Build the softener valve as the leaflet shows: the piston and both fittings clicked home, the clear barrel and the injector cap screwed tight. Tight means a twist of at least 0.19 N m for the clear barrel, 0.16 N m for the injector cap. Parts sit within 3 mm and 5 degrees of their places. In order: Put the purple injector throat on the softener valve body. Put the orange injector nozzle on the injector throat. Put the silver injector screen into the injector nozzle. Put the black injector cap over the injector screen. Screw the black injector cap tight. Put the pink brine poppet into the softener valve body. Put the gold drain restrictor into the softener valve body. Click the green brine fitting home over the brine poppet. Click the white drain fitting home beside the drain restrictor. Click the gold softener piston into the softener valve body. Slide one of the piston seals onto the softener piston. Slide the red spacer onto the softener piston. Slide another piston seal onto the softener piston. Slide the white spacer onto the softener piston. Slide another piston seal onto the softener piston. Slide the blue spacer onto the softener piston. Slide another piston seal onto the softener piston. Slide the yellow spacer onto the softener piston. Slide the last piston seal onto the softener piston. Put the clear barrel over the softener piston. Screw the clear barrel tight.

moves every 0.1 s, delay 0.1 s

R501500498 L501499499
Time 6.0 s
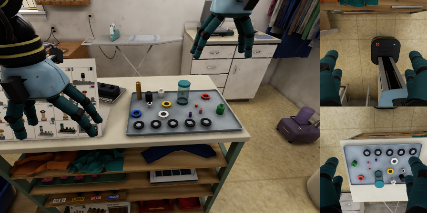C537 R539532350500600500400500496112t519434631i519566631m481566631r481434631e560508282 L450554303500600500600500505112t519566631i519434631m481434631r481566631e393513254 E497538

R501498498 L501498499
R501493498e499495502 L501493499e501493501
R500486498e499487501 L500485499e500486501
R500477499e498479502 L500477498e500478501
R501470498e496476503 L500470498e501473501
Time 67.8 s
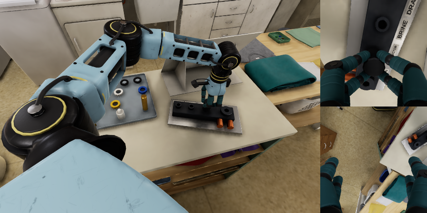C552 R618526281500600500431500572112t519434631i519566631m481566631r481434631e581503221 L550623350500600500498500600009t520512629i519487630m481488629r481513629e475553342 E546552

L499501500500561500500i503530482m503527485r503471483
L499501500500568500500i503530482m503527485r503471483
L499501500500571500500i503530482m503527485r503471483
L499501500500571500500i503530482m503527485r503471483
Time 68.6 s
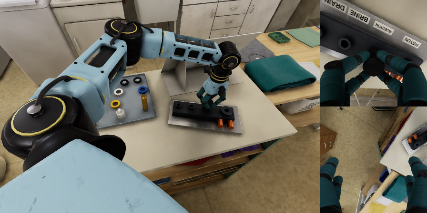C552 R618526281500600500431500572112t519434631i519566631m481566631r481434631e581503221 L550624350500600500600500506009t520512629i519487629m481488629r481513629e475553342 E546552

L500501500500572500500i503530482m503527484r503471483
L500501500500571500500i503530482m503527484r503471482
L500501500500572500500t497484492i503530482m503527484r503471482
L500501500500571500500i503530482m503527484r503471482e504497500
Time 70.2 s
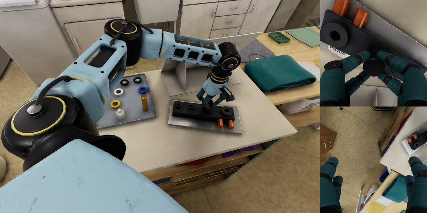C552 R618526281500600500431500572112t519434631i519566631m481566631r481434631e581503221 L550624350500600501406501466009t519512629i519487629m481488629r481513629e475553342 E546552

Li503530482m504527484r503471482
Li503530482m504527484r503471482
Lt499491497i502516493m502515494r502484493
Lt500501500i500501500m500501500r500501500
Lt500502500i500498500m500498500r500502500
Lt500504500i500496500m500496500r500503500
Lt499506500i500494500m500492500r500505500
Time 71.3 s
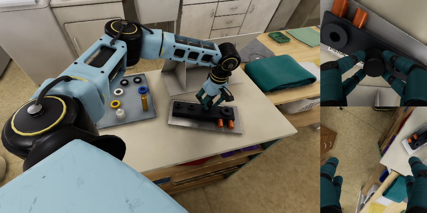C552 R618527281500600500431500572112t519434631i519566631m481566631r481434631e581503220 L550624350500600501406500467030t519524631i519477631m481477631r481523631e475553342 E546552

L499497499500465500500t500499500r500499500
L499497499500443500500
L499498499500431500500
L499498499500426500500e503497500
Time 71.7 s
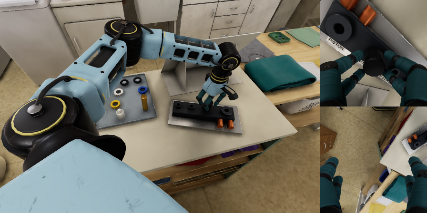C552 R618526281500600500431500572112t519434631i519566631m481566631r481434631e581503221 L550624350500600501427500432031t519524631i519476631m481477631r481524631e475553342 E546552

Re500502503 L499499499500425500500
L500499499500425499500
L500499499500425499500
L499499498500425500500
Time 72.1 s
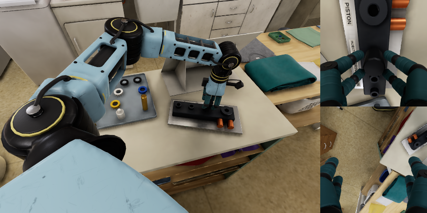C552 R618526281500600500431500572112t519434631i519566631m481566631r481434631e581502220 L550624350500600500503500400031t519524631i519476631m481477631r481524631e475552342 E546552

L499499499500424500500
L499499499500424500500
L500499499501425500500
L500499498500425500500
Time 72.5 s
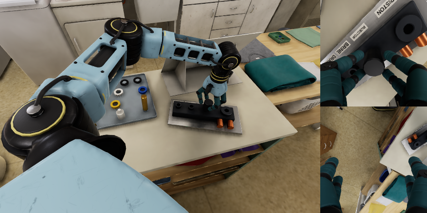C552 R618527281500600500431500572112t519434631i519566631m481566631r481434631e581502220 L550624350500600500579500438031t519524631i519476631m481477631r481524631e475552342 E546552

L499499498500425500500
L499500499500425500500
L499500499500425500500
L500500499500425500500
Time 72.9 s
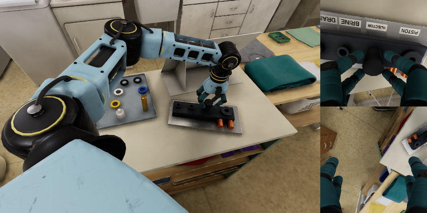C552 R618527281500600500431500572112t519434631i519566631m481566631r481434631e581502221 L550624350500600500598500519031t519524631i519476631m481477631r481524631e475553342 E546552

L500499499500424500500e503497500
Re501503503 L500499499500424500500
L499499499500425500500
L499499499500425500500
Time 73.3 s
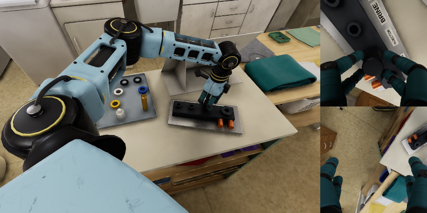C552 R618526281500600500431500572112t519434631i519566631m481566631r481434631e581502221 L550623350500600500549500587031t519524631i519476631m481477631r481524631e475551342 E546552

L499499498500425500500
L499499499500425500500
L499499499500425500500
L499500499500425500500
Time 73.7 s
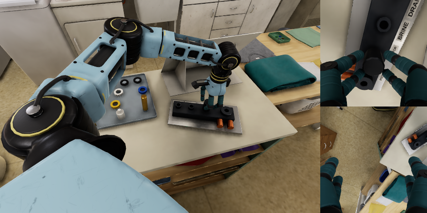C552 R618527281500600500431500572112t519434631i519566631m481566631r481434631e581503221 L550624350500600500466500594031t519524631i519476631m481477631r481523631e475552342 E546552

L500499499500424500500
L500499499500437500500t500488500i500512500m500512500r500488500
L500499499500460500500
Lt500493500i500506500m500506500r500494500
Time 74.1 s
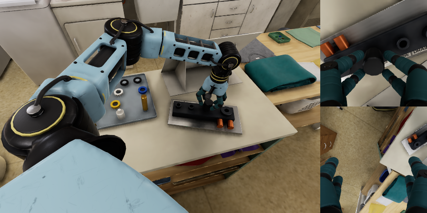C552 R618527281500600500431500572112t519434631i519566631m481566631r481434631e581503220 L550624350500600501409500541021t519519631i519481631m481481632r481519631e475552342 E546552

Lt500495497i500510496m500510496r500492496
Lt500487493i500520490m500519490r500483491
Lt500485492i500524488m500523488r500479489
L499499499500513500500i500522489
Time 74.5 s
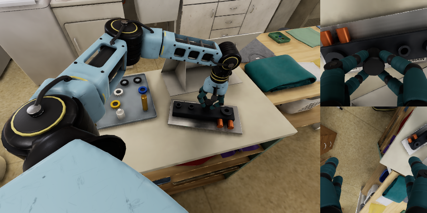C552 R618527281500600500431500572112t519434631i519566631m481566631r481434631e581503220 L550624350500600500406500533014t519516630i519485631m481487630r481513630e475553342 E546552

L499499498500536500500m500520490r500482491
L499500498500557500500
L499500499500570500500t499486494i500523488m500521489r500480490
L499500499500574500500t499484493i500526486m500524487r500477488
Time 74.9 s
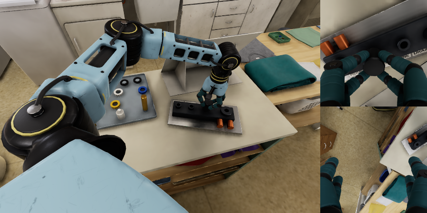C552 R618527281500600500431500572112t519434631i519566631m481566631r481434631e581503220 L550624350500600500427500568013t519515630i519485630m481487630r481513629e475553341 E546552

L499500499500575500500t499482492i500529484m500527485r500475486
L499499499500575500500t499481491i500530483m500528484r500473485e504498500
Re500502504 L499499499500576500500i500530482r500474485
L499499499501576500500m500527484
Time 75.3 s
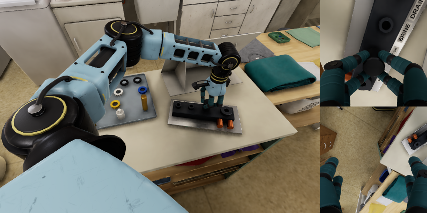C552 R618526281500600500431500572112t519434631i519566631m481566631r481434631e581503221 L550624350500600500503500600013t519515630i519486630m481488630r481512629e475552342 E546552

L499499500501576500500
L499499500501575500500
L499499500500575500500
L499499500500575500500
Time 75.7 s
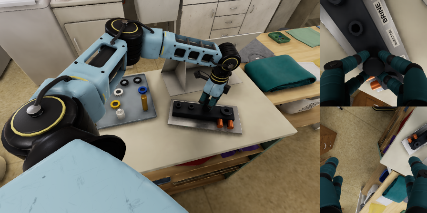C552 R618527281500600500431500572112t519434631i519566631m481566631r481434631e581502221 L550624350499600500578500562013t519515630i519486630m481488630r481512629e475553342 E546552

L499499500500576500500
L499499500500576499500
L500499500500576499500
L500499500500575500500
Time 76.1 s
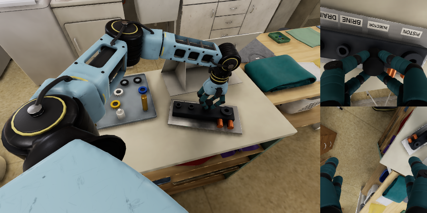C552 R618527281500600500431500572112t519434631i519566631m481566631r481434631e581503221 L550624350500600500598500480013t519515630i519486630m481488630r481512629e475553342 E546552

L500499500500575500500
L500499500500575500500e504497500
Re501503503 L501499500500576499500
L501499500500576499500
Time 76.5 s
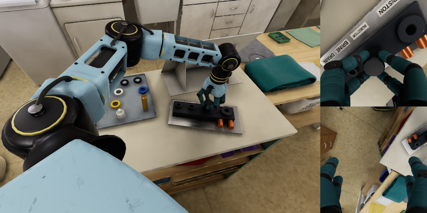C552 R618526281500600500431500572112t519434631i519566631m481566631r481434631e581503221 L550624350499600500549501413013t519515630i519486630m481488630r481512629e475552342 E546552

L501499500500576500500
L501499499500575500500
L501499499500575500500
L501499499500575500500
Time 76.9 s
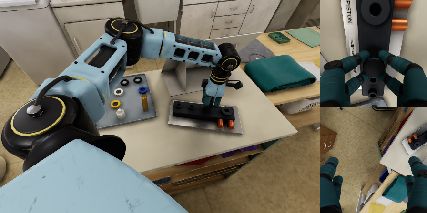C552 R618527281500600500431500572112t519434631i519566631m481566631r481434631e581503221 L550625350500600500465500406013t519515630i519486630m481488630r481512629e475553342 E546552

L501499499500576500500
L500499498500563500500
L500499498500540500500
hold
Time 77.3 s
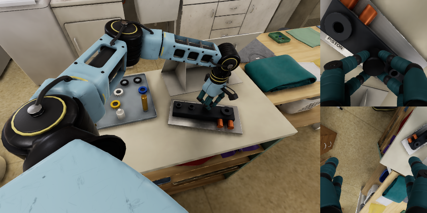C552 R618527281500600500431500572112t519434631i519566631m481566631r481434631e581503220 L550625350500600500409500459013t519515630i519486630m481488630r481512629e475553342 E546552

L500499498t499483492i501527484m501523487r501478488
Lt499482492i501529483m501525486r501476487
Lt499487495i501522489m501517492r501484493
Lt499490496i501516492m501513494r501487495
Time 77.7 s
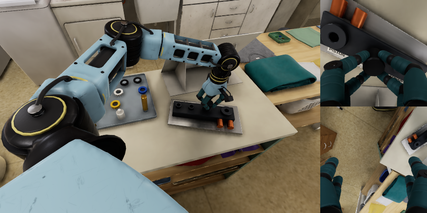C552 R618526281500600500431500572112t519434631i519566631m481566631r481434631e581503220 L550625350500600500405500468015t519516630i519485630m481487630r481514630e475553341 E546552

Lt500497499i500506498m500505498r500496498
Lt500501500i500499500m500499500r500501500
Lt500503500i500497500m500498500r500503500
Lt500504500i500496500m500496500r500504500
Lt500506500i500493500m500492500r500507500
Lt499507501i500493501m500490501r500509501
Lt499503501m500493501r500508501
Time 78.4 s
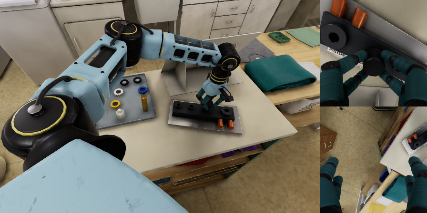C552 R618527281500600500431500572112t519434631i519566631m481566631r481434631e581503220 L550625350500600500405500468026t519521630i519480630m481481630r481519630e475553341 E546552

L499499499500496500500i500498501m500497501r500503501
L499499499500476500500
L499499499500453500500
L500498499500435500500
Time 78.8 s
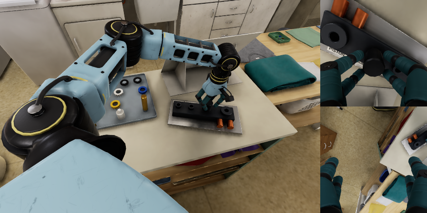C552 R618527281500600500431500572112t519434631i519566631m481566631r481434631e581503220 L550625350500600500411500455031t518523631i519476631m481476631r481524631e475553342 E546552

L500498499500428500500e504498500
Re500502503 L500499499500425500500
L499499499500425500500
L499499499500425500500
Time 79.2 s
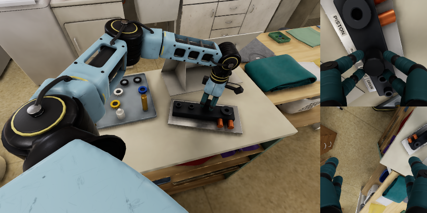C552 R618526281500600500431500572112t519434631i519566631m481566631r481434631e581502221 L550624350500600500471500404031t518523631i519476631m481476631r481523631e475552342 E546552

L499499499501425500500
L499499499501424500500
L500499499501424500500
L500500499500424500500
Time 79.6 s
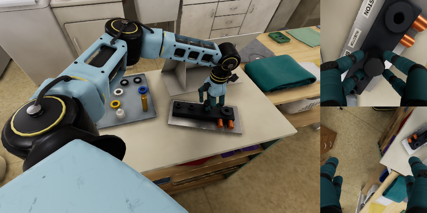C552 R618527281500600500431500572112t519434631i519566631m481566631r481434631e581502221 L550624350500600500554500416031t518523631i519476632m481476631r481523631e475553342 E546552

L500500499500425500500
L499500498500425500500
L499499498500425500500
L499499498500424500500
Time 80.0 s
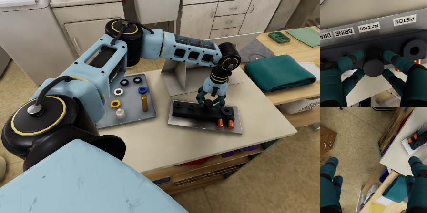C552 R618527281500600500431500572112t519434631i519566631m481566631r481434631e581502220 L550625350500600500599500487031t518523631i519476632m481476631r481523631e475553341 E546552

L499499499501424500500
L499499499501424500500e504497500
L500499499500425500500
L500499499500425500500
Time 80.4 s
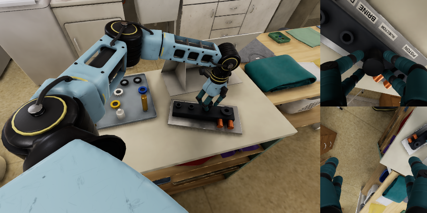C552 R618526281500600500431500572112t519434631i519566631m481566631r481434631e581503221 L550624350500600500574500567031t518523631i519476632m481476631r481523631e475553342 E546552

L500499499500425500500
L499499499500424500500
L499499499500424500500
L499499499500424500500
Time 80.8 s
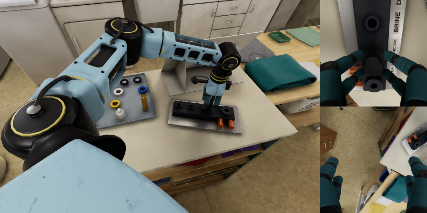C552 R618526281500600500431500572112t519434631i519566631m481566631r481434631e581503221 L550624350500600500497500600031t518523631i519476632m481476631r481523631e475552342 E546552

L499499499500425500500
L500500499500425500500
L500500499500429500500t500494500i500507500m500507500r500494500e502499499
L500500499500448500500t500488500i500513500m500513500r500488500
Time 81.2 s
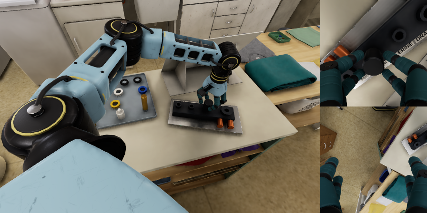C552 R618526281500600500431500572112t519434631i519566631m481566631r481434631e581502221 L550624350500600500422500563030t518523631i519477632m481476631r481523631e475553342 E546552

Lt500491500i500509499m500509499r500491500
L499499498t500496498i500509496m500508496r500492497
Lt500489494i500519490m500517491r500484492
Lt500486492i500523488m500521488r500480489
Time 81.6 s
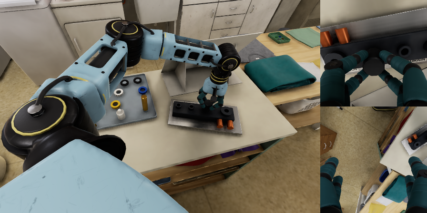C552 R618527281500600500431500572112t519434631i519566631m481566631r481434631e581502220 L550625350500600500405500532016t518517631i519484631m481485631r481515631e475553342 E546552

L499498499500504500500t500487494i500521490m500519491r500481491
L499499499500524499500r500482491
L499499499500547500500t500489495m500517492
L499499499500565500500
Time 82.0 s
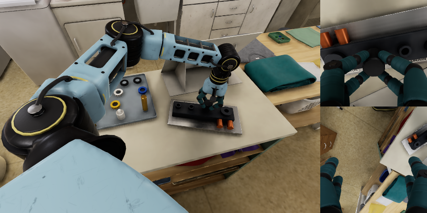C552 R618527281500600500431500572112t519434631i519566631m481566631r481434631e581502220 L550625350500600500411500545013t519515629i519485630m481487629r481514630e475554341 E546552

L499499499501572500500t499487494i500524488m500520490r500479489
L499499499500574500500t499485493i500527485m500523488r500476487
L499499499500575500500t499483492i500530483m500526486r500474485
L499499499500576500500e504497500
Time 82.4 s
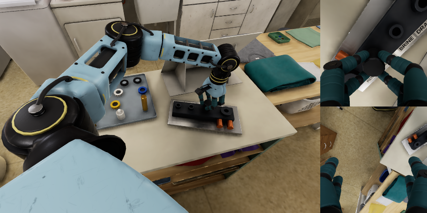C552 R618527281500600500431500572112t519434631i519566631m481566631r481434631e581502220 L550625350500600500471500596013t519514629i519485630m481488629r481513629e475554341 E546552

Re500505505 L499499499501576500500m500525486
L499499500501576500500
L499499500500575500500
L499499500500575500500
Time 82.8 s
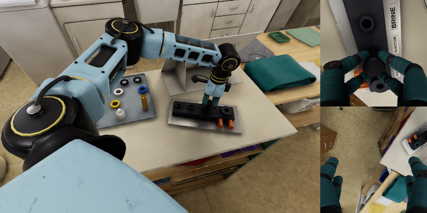C552 R618526281500600500431500572112t519434631i519566631m481566631r481434631e581502221 L550625350500600500554500584012t519514629i519485630m481489629r481513629e475552342 E546552

L499499500500575500500
L499499501500576499500
L500499501500576499500
L500499501500576499500
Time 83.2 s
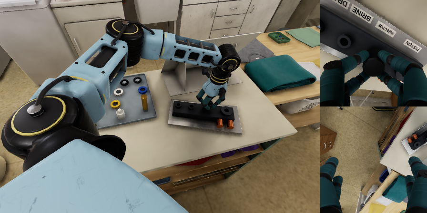C552 R618527281500600500431500572112t519434631i519566631m481566631r481434631e581503221 L550625350499600500599501514012t520514629i519485630m481489629r481513629e475553342 E546552

L500499500500575500500
L500499500500575500500
L501499500500575500500
L501499500500576499500i501530482m501523487r501475485
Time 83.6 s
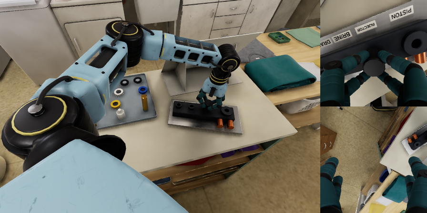C552 R618527281500600500431500572112t519434631i519566631m481566631r481434631e581503221 L550625350499600500575501434012t520514629i519485630m481489629r481513629e476554342 E546552

L501499500500576499500e503498500
L501499499500576499500
L501499499500575500500
L501499499500575500500
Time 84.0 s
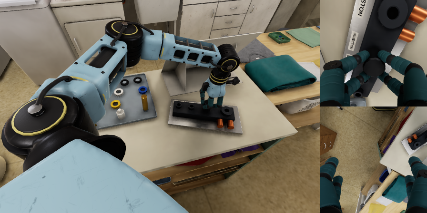C552 R618526281500600500431500572112t519434631i519566631m481566631r481434631e581503221 L550625350500600500498500400012t520514629i519486630m481489629r481513629e475553342 E546552

L501499499500575500500
L501499498500576500500
L500499498500572501500
L500499498500552501500i501530482m501523487r501475486
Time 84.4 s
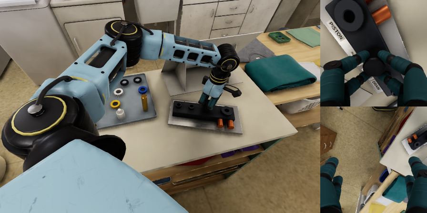C552 R618526281500600500431500572112t519434631i519566631m481566631r481434631e581503221 L550625350500600500423500436012t520514629i519486630m481489629r481512629e475554341 E546552

Li501530482m501523487r501475486
L500499498500511500500i501530482m501523488r501475486
Lt498485493i501527485m501520490r501478488
Lt498483492i501530482m501523488r501475486
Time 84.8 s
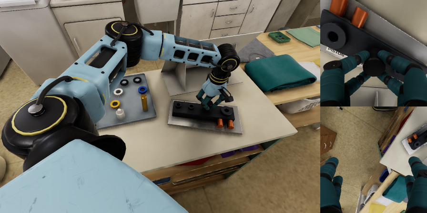C552 R618526281500600500431500572112t519434631i519566631m481566631r481434631e581503220 L550625350500600500406500467012t520514629i519486630m481489629r481512629e475554341 E546552

Lt498486493i501527485m502519490r501478488
Lt499492497i501514494m501510496r501488495
Lt501500500i500499500m500501500r500501500
Lt500502500i500498500m500498500r500502500
Lt500504500i500496500m500496500r500503500
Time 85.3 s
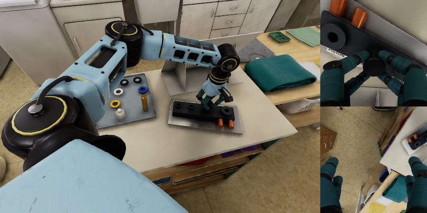C552 R618526281500600500431500572112t519434631i519566631m481566631r481434631e581503221 L550625350500600500405500467015t520516629i519484630m481487630r481514629e475554341 E546552

Li500497500r500503500
Lm500497500
Lt500501500
Li500499500
